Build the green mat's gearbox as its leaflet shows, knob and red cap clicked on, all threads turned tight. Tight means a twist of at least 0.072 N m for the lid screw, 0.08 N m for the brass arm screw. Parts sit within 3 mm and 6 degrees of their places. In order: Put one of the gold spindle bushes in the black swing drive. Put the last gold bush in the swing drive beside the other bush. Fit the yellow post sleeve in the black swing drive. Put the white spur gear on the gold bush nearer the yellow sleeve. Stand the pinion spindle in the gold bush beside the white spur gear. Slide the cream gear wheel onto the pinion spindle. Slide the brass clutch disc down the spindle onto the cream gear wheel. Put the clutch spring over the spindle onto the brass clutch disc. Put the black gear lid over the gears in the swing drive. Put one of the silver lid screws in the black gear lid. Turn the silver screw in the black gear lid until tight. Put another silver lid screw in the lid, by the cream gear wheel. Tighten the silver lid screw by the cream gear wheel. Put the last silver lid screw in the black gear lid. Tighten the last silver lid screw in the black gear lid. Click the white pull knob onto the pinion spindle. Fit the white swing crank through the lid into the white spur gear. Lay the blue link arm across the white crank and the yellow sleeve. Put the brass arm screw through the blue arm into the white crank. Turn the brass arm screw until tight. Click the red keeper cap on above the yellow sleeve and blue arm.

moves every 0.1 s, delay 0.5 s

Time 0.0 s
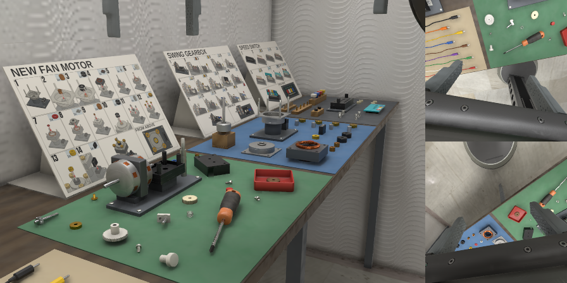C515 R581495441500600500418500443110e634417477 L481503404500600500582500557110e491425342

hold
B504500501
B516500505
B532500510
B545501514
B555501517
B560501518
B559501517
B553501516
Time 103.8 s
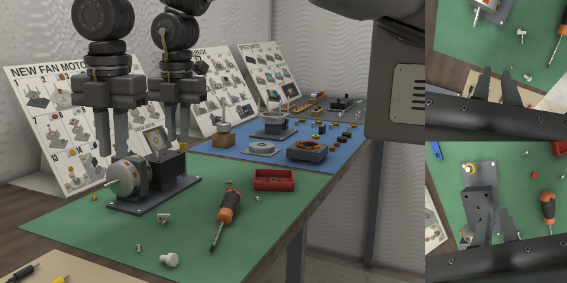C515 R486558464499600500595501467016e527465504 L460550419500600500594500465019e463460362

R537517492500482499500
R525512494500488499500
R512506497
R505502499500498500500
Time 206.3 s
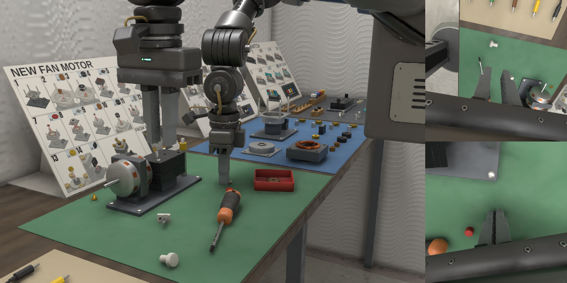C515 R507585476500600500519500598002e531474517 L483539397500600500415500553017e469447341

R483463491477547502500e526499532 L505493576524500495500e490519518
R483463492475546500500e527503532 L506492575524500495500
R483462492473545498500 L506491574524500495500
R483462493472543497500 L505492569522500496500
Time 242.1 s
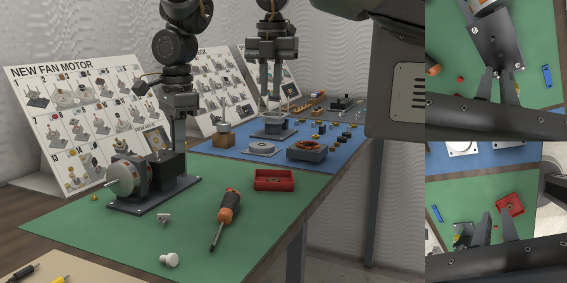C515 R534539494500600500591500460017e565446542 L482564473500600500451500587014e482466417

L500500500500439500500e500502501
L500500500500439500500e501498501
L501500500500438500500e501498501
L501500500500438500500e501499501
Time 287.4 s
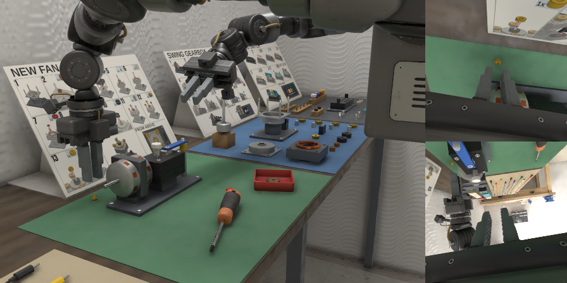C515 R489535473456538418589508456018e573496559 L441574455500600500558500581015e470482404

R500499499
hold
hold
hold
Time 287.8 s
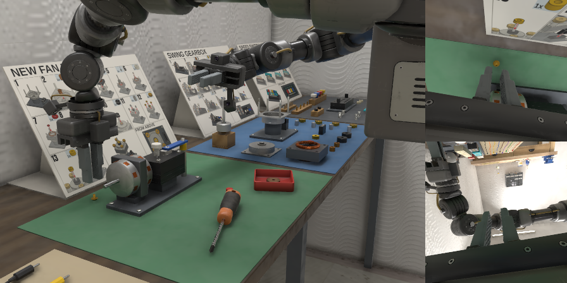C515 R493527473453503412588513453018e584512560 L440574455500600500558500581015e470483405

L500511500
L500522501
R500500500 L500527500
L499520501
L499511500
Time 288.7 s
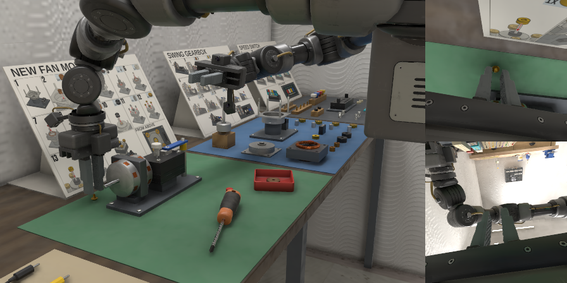C515 R493527473453500412587513453018e585514560 L440581455500600500558500581015e471488406

hold
hold
L500499500
hold
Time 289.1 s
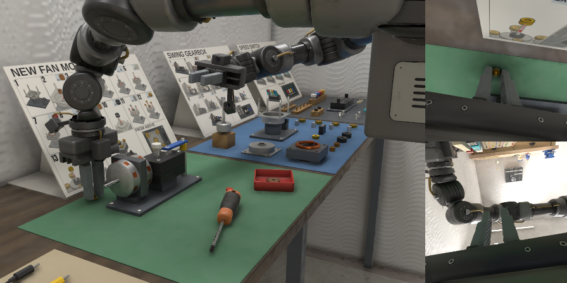C515 R493526473453500412588513453018e585514560 L440583455500600500558500581015e471490407

hold
hold
L500495500
L500488500
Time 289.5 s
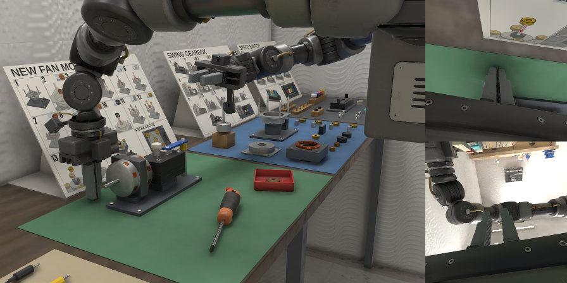C515 R493526473453500412587513453018e585514560 L440583455500600500558500581002e471490407

L500475500
L501466500e498472495
Re499497501 L503459501502500499500e495468489
L507458501505500497500
L514460503511500494500
L521464505517500491500
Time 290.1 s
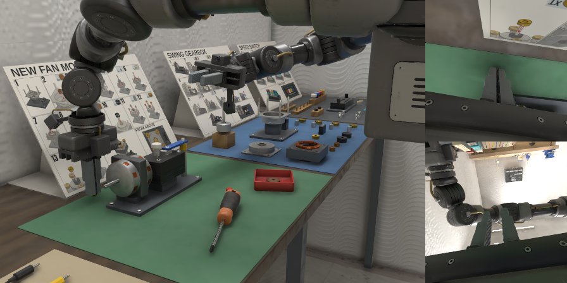C515 R493526473453500412588513453018e585514560 L440580455500600500558500581002e471489407

L530468507524500487500
L536470509530500484500
L542470510534500481500e481524420
L544469511536500480500
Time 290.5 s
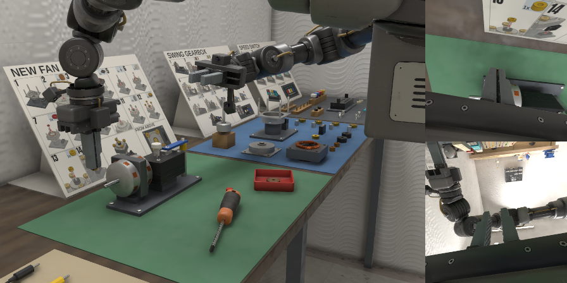C515 R493526473453500412587513453018e585513560 L442566456502600504558496581002e469478402

L545469511537500480500
L545468510538500480500
L545467509538500480500
L543466507538500480500e512561455
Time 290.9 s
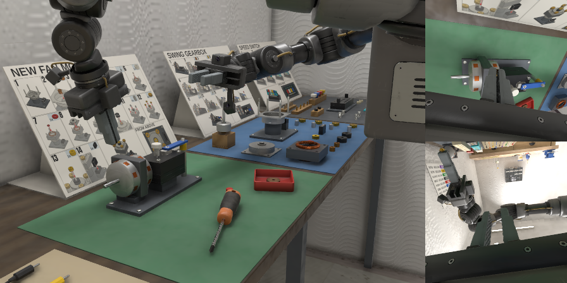C515 R493526473453500412588513453018e585513560 L453553459518592534554462575002e461476380

L541467506537500481500e515559467
L538469505535500482500e517556477
L529476503527500486500e515546487
L519484501519500490500
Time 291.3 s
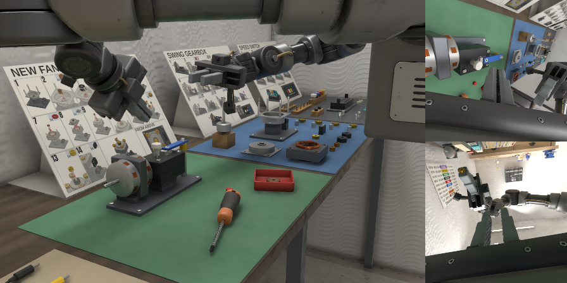C515 R493526473453500412587513453018e585513560 L470542463538560571539421547002e458491354

L509492500510500495500
hold
hold
hold
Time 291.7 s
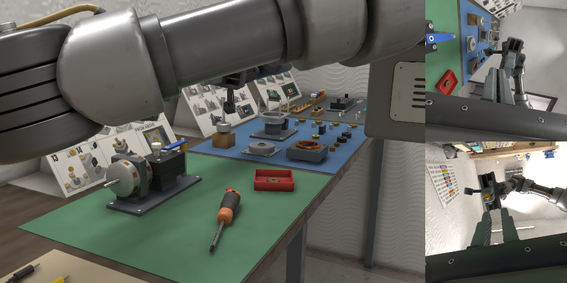C515 R493526473453500412588513453018e585513560 L485529464547514587518402506002e462512340

hold
hold
R497500493500500500495
R494500487
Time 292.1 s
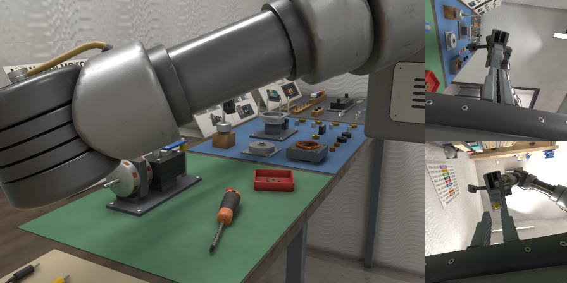C515 R493526473453500412588513453018e585513560 L488526464547500588511401494002e465521339

R492501482499500501500
R492501483
R494501486
R496499491
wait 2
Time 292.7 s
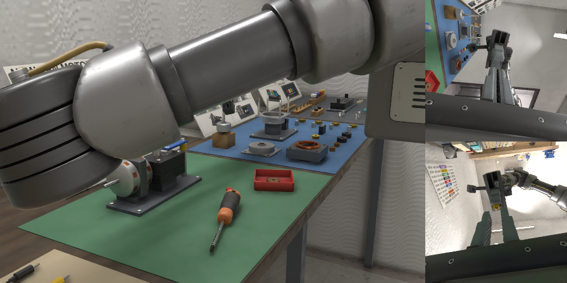C515 R492526471453500412588513453017e583514559 L489527465547500588511401494002e465521339

R500500500
R500500500500500500487
hold
hold
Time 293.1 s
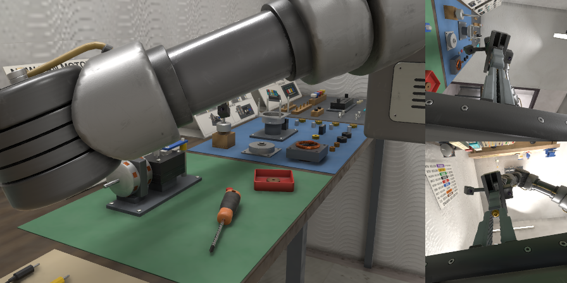C515 R489527465453499412587513453013e579516557 L488527464547500588511401494002e465521339

hold
hold
hold
L500500500500500500511
hold
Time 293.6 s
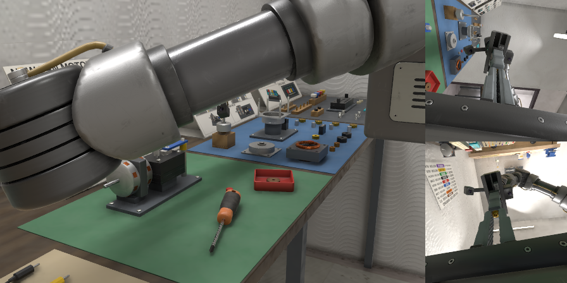C515 R489527465453499412587513453008e579516557 L488527464547500588511401494002e465521339

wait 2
L498500495500500501500
L493500484501500503500
R501502502504500503500 L491501477503500513505
R503504507512499510500 L494502477507501529500
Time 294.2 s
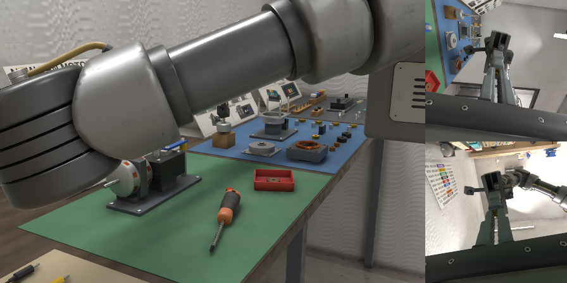C515 R489527465453499412587513453007e579516557 L488527464547500588511401494013e465521339

R502508509522498519500 L499503482510503544500
R498512508532496528500e493467505 L502504486512506552500e494468490
R494515503538493534500e484462501 L503506487512509554500
R492515500541490536500 L502506486512511555500
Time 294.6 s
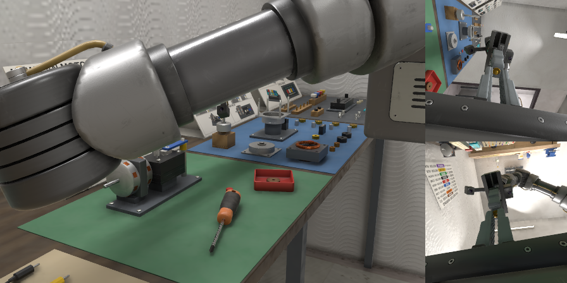C515 R489527465453499412587513453007e579516557 L487527463547500588513401494013e466520337

R493516499541487535500 L502505485512513554500
R494516499541484535500 L503505486511516554500
R494515500540480534500e476460489 L504505486511519553500e497483500
R494515501540476532500 L503505487510521553500e497473500
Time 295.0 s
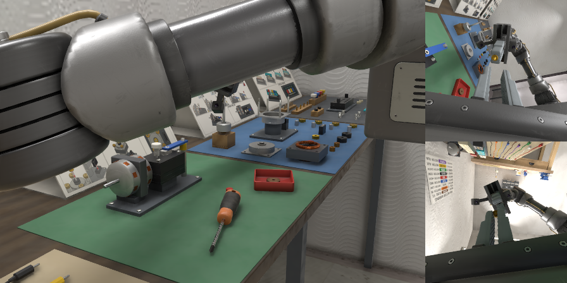C515 R489530468454511412582542462007e578509559 L486528455547513587557420481018e465512330

R493515502540473531500 L502505486510523552500e498468500
R493515501539470529500 L501504485510526551500
R494515501537468527500 L502505484509529549500
R494515502536465526500 L503505485508531548500
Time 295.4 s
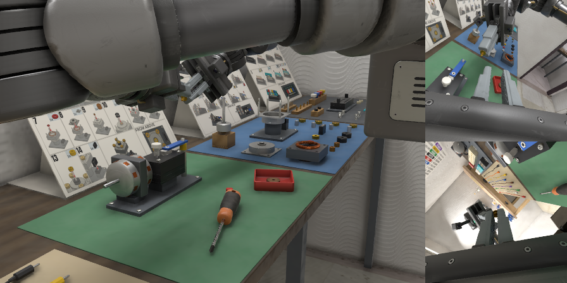C515 R487535468457536418554583508007e571496557 L487530450545531584589479460018e464501328

R494514502534462524500 L503504485508533547500
R494514502534460521500 L502505485507535545500
R494513502532458518500 L502504485506537543500e499474508
R494513502531456516500e472465452 L502504485505539542500e500473511
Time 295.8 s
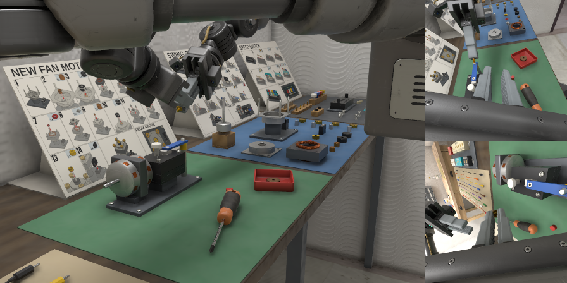C515 R484541468463560429507578562007e561479551 L488532445541549577566542438018e463491328

R495513503529454513500e474469449 L503504484504541540500e500474511
R495512503529452511500e474478451 L503504485503543539500e500476513
R495512503527451508500e475491454 L502504485503545537500e500477514
R494512503525450505500e476498455 L501503485502546534500e500477515
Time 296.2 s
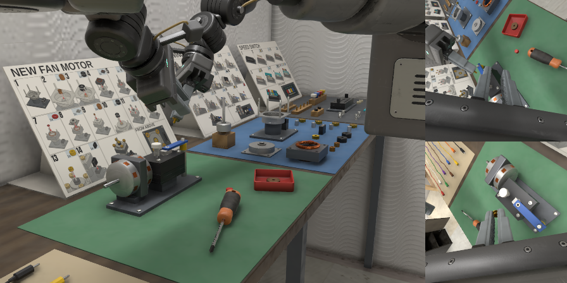C515 R482547469472579446453538579007e550467540 L489534439536565567501571430018e462483329

R495512503523450501500e477500452 L502503484500547532500e501478516
R495511503521451498500e479503451 L502503484499548530500e501478518
R496509502517458497500e483503456 L502504484498550528500e502479519
R497506502512469497500e488503467 L502503484497551526500e502479520
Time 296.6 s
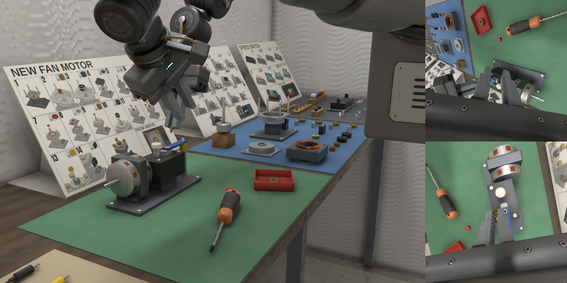C515 R480552470483593466410499544007e540456522 L489535433529579554433557453018e462474333

R498504502507481498500e493503480 L502503484496552524500e503479521
L502502485495553522500
L502502485494553519500
L502502485492554517500
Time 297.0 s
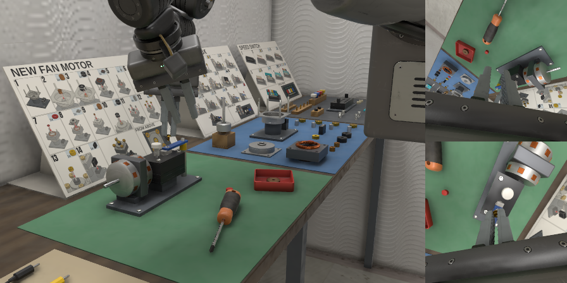C515 R478556471495599489403493479007e531455505 L490537427522589540402520507018e463465339

L502502484491554514500e504483525
L502502484490553512500e505483526
L501501486491546509500e505486522
L501501491493533506500e504491518
